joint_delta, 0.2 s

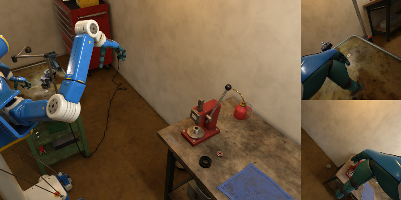R joints 105 89 -56 89 96 -98 27, 517 -352 626, 0 0 -100, 100 0 0, 96, tips 15 -12 123, 21 106 124, 4 106 125. L joints -46 50 31 104 96 -57 -41, 259 524 60, -4 -21 -98, -98 19 0, 42, tips 15 -3 125, 16 -77 110, 6 -43 74. Torso joints 687. Base. Camera -18 -1239 1254, 50 58 -64, 76 -65 1

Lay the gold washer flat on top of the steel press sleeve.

L559521444504447532572491t500491486i500502497m500500500 B500500500
